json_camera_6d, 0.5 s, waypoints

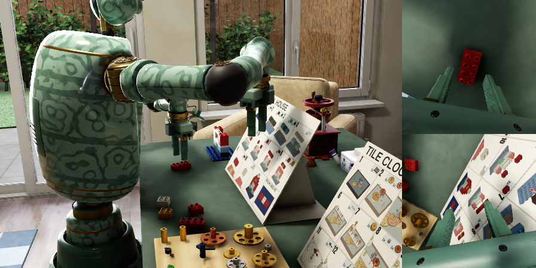R 156 -12 1294, 3 96 27, 58 -23 78, 48. L -72 70 1603, 4 96 29, 51 23 -83, 48. Base. Camera 560, -4 -96 -27
{"right": {"position": [0.156, -0.012, 1.294], "rotation": [-0.814, -0.136, 0.564, 0.580, -0.234, 0.781], "gripper": 0.048}, "left": {"position": [-0.072, 0.070, 1.603], "rotation": [0.861, -0.175, 0.478, 0.508, 0.228, -0.831], "gripper": 0.048}, "base": [0.000, 0.000, 0.000]}

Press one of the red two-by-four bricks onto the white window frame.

{"right": {"position": [0.156, -0.012, 1.295], "rotation": [-0.814, -0.135, 0.565, 0.581, -0.233, 0.780], "gripper": 0.048}, "left": {"position": [-0.071, 0.096, 1.609], "rotation": [0.860, -0.175, 0.478, 0.508, 0.228, -0.830], "gripper": 0.048}, "base": [0.000, 0.000, -0.001]}
